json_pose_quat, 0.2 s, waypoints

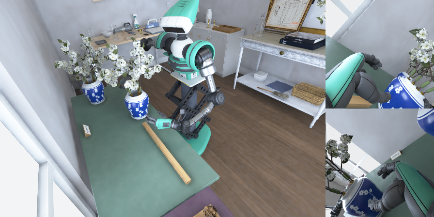R 441 -244 919, -2 100 -1, 100 2 1, 68, tips 15 5 124, 24 88 126, 6 88 126, -10 40 66, -21 39 60. L 453 247 926, 7 -100 0, -98 -7 -18, 68, tips 15 -5 124, 24 -88 125, 6 -89 125, -10 -40 66, -21 -39 59. Base. Camera 786 1019 1591, -37 -71 -60, -85 52 -9
{"right": {"position": [0.441, -0.244, 0.919], "rotation": [0.502, -0.493, -0.510, -0.495], "gripper": 0.068, "thumb": [0.015, 0.005, 0.124], "index": [0.024, 0.088, 0.126], "middle": [0.006, 0.088, 0.126], "ring": [-0.010, 0.040, 0.066], "little": [-0.021, 0.039, 0.060]}, "left": {"position": [0.453, 0.247, 0.926], "rotation": [0.434, 0.473, -0.527, 0.558], "gripper": 0.068, "thumb": [0.015, -0.005, 0.124], "index": [0.024, -0.088, 0.125], "middle": [0.006, -0.089, 0.125], "ring": [-0.010, -0.040, 0.066], "little": [-0.021, -0.039, 0.059]}, "base": [0.000, 0.000, 0.000]}

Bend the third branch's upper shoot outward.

{"done": true}
